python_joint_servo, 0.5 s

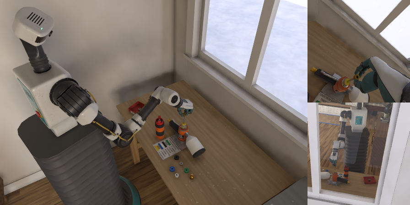R joints 21 6 94 -2 -77 14, 550 -286 242, 2 2 -100, 97 -24 2, 10, tips 15 34 124, 24 60 125, 7 59 124, -10 43 56, -22 42 51. Torso joints 454. Base. Camera -222 -911 1213, 49 56 -66, 72 -69 -5
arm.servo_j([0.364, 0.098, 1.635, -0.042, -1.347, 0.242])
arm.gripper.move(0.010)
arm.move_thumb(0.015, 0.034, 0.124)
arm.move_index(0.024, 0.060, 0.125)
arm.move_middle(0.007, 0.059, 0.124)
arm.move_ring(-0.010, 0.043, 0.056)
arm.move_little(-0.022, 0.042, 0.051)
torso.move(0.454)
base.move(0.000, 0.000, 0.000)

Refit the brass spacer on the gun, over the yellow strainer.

arm.servo_j([0.315, 0.088, 1.501, -0.057, -1.166, 0.256])
arm.gripper.move(0.000)
arm.move_thumb(0.015, 0.041, 0.122)
arm.move_index(0.023, 0.055, 0.123)
arm.move_middle(0.006, 0.057, 0.123)
arm.move_ring(-0.011, 0.043, 0.056)
arm.move_little(-0.021, 0.041, 0.052)
